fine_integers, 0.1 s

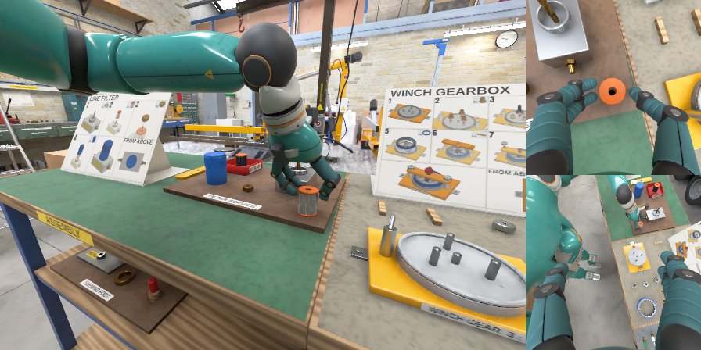R 366 -109 467, -10 62 -78, 99 17 1, 126, tips 0 -75 146, 12 74 147, -12 74 147. L 486 266 64, 53 4 -85, 6 -100 -1, 45, tips 0 31 145, 12 -31 146, -12 -31 147. Base. Head 46 17. Camera 173 67 205, 66 69 -30, 72 -70 0
36637,-10866,46662,-16566,-19614,-5875,12610,0,-7490,14558,1152,7362,14674,-1152,7362,14674,48563,26605,6372,-29963,-931,-8612,4500,0,3127,14534,1151,-3089,14643,-1151,-3078,14653,0,0,0,8012,3035

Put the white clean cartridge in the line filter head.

36630,-10877,46676,-16564,-19615,-5878,12610,0,-7487,14559,1151,7360,14675,-1151,7360,14675,48564,26605,5272,-29953,-936,-8621,4541,0,3220,14513,1152,-3057,14645,-1151,-2939,14650,-6,-19,1,7987,3026
